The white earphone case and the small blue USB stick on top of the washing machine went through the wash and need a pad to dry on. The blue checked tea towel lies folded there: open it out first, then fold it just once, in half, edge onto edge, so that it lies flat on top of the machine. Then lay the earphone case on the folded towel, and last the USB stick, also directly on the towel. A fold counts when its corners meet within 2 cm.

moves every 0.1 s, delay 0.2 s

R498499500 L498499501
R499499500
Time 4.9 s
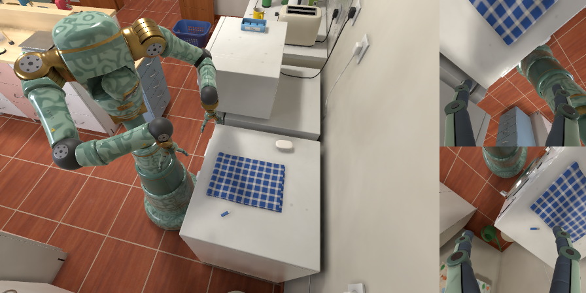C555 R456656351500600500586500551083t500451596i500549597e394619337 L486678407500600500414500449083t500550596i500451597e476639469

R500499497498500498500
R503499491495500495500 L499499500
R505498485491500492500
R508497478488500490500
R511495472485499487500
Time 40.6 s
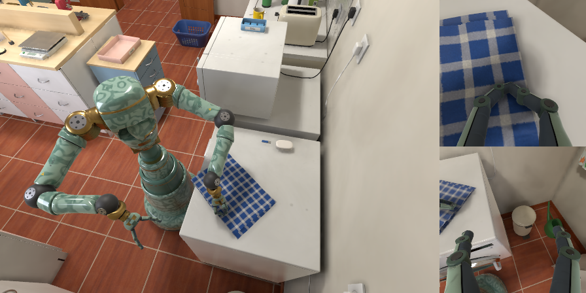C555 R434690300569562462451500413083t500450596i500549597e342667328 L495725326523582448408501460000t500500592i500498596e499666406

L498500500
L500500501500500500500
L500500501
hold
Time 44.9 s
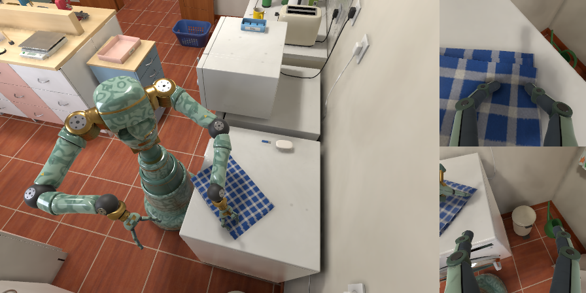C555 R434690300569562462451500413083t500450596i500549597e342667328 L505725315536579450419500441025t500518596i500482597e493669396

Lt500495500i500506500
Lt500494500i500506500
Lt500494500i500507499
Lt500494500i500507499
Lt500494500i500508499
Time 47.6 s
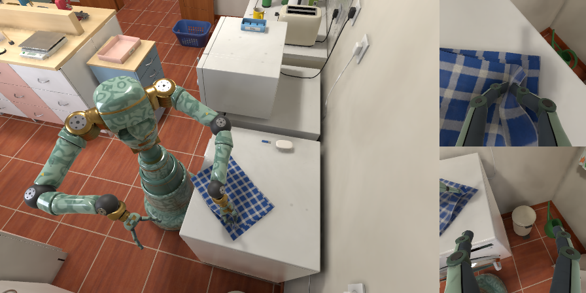C555 R434690300569562462451500413083t500450596i500549597e342667328 L506720318536580452420500439000t500501594i500495596e495667399

L509458527504493504500
L510459530503490505500
L512463535503487506500
L513468539502484507500
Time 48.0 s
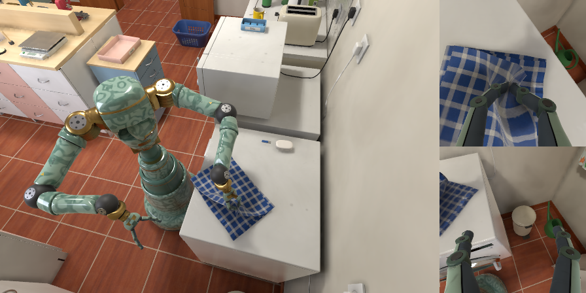C555 R434690300569562462451500413083t500450596i500549597e342667328 L510703328536584459426499433000t500501594i500495596e501658407

L514476542502482508500
L515484543502481508500
L515495543502481507500
L515504543501481507500
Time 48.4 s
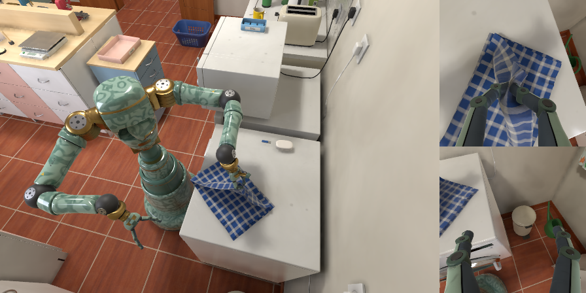C555 R434690300569562462451500413083t500450596i500549597e342667328 L516691345535589471444495417000t500501594i500495596e505652419

L514515542501482506500
L513524541502484506500
L513529537502485505500
L511530533501487505500
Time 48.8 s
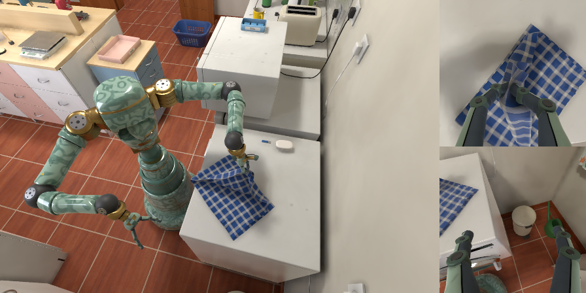C555 R434690300569562462451500413083t500450596i500549597e342667328 L522695363532593481468492405000t500501594i500495596e506653433

L509531527500489504500
L507531522500491502500
L505530517499493501500
L503529512499495501500
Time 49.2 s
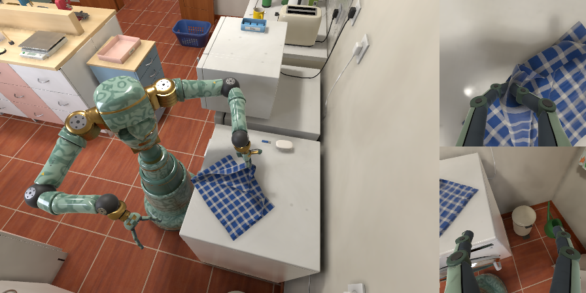C555 R434690300569562462451500413083t500450596i500549597e342667328 L527708376529595488487491401000t500500594i500495596e505656442

L501525508499497501500
L501520506499498500500
L500513505
L500508503500499500500
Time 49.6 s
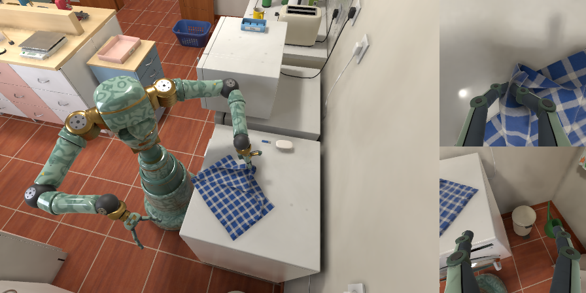C555 R434690300569562462451500413083t500450596i500549597e342667328 L528720380528595489493490401000t500500594i500495596e505659444

L500503502500499500500e501498496
hold
L499499500
hold
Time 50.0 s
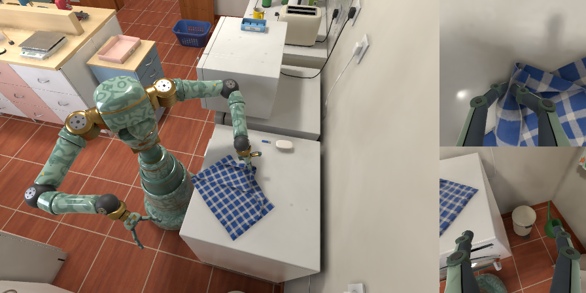C555 R434690300569562462451500413083t500450596i500549597e342667328 L529723381529595489495490401000t500500594i500495596e505659444

hold
hold
hold
L499500500
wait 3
Lt500473474i500538452
Lt500488491i500528477
Lt500510501i500506495
Lt500525503i500479501
Lt500527502i500475500
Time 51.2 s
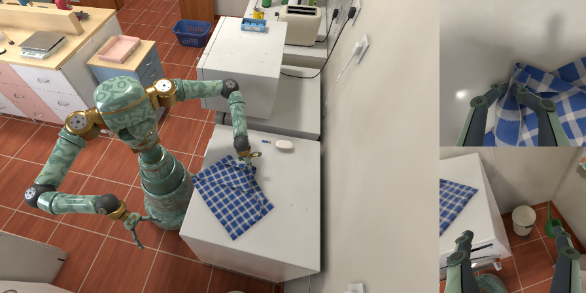C555 R434690300569562462451500413083t500450596i500549597e342667328 L529723381529595489495490401000t500501594i500496596e505659444

Lt500520501
Lt500506500i500490500
Lt500499500i500498500
Li500501500
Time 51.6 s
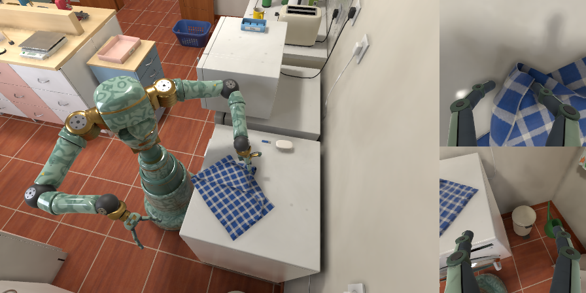C555 R434690300569562462451500413083t500450596i500549597e342667328 L529723381529595489495490401043t500528596i500474597e505659444

hold
Li500501500
hold
hold
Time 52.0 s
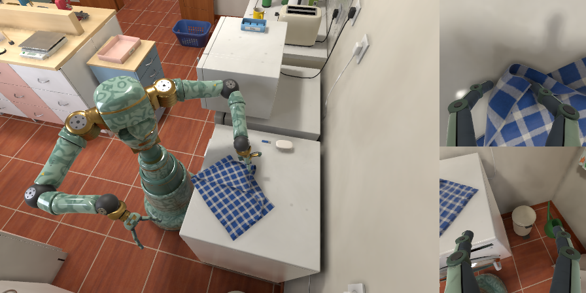C555 R434690300569562462451500413083t500450596i500549597e342667328 L529723381529595489495490401041t500526596i500474597e505659444

hold
hold
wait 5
R501499501t500508500i500488500 L498499501501500500500
R504500502t500512500 L498499502503500501500
